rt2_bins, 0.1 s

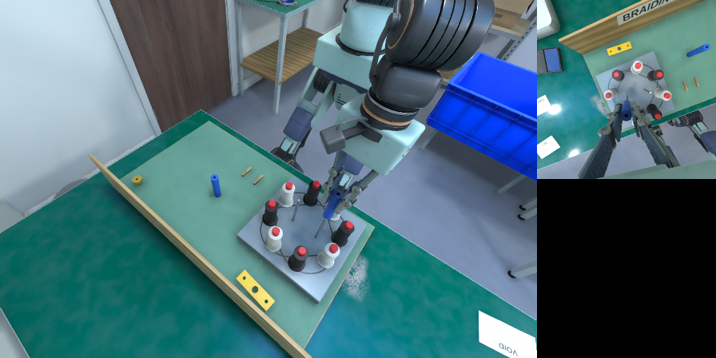R 481 196 215, 9 -1 -100, -12 -99 0, 18. Base. Camera 760 233 589, -49 -34 -80, -63 77 6

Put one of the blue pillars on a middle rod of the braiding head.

0 128 128 125 128 128 128 254 128 128 128
